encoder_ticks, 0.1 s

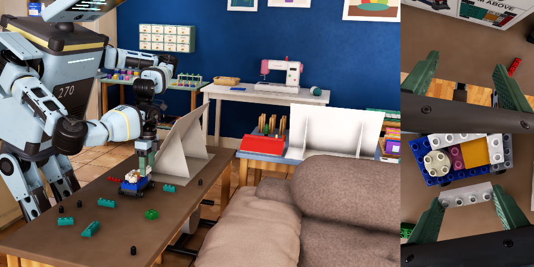R joints 74 19 -73 96 58 -97 70, 442 -53 98, 0 0 -100, 0 100 0, 62. L joints 100 42 -101 131 74 -82 -89, 332 148 157, 0 0 -100, 0 -100 0, 70. Torso joints 465. Base. Camera 1056 -1364 655, -29 92 -28, 95 31 4
2894,2265,1214,3140,2707,949,2846,62,3190,2521,897,3534,2890,1121,1035,70,465,0,0,2048

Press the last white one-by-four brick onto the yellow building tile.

2893,2265,1214,3140,2705,950,2848,52,3191,2521,897,3534,2890,1120,1035,70,465,0,0,2048
